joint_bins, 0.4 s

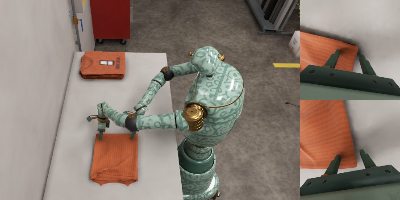R joints 76 -16 -105 63 -127 62 46, 416 206 32, 12 33 -94, 40 -88 -26, 60. L joints 82 23 -104 50 103 -89 -96, 594 297 30, 1 29 -96, 41 -87 -26, 60. Torso joints 349. Base. Camera -40 1172 1563, 23 -63 -75, -92 -39 5

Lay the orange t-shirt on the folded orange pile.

126 127 127 124 128 126 126 140 126 127 128 126 127 130 127 140 128 128 128 128
